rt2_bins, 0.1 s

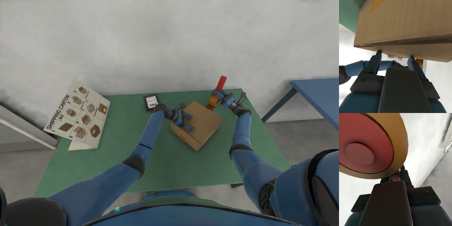R 695 -358 258, 74 62 25, -65 75 7, 26. L 530 -173 147, -6 -82 -57, 100 -7 0, 74. Base. Camera 102 -5 819, 61 -5 -79, -7 -100 0

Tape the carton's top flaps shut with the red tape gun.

0 127 130 129 128 128 128 255 128 128 128 128 128 128 55 128 128 128
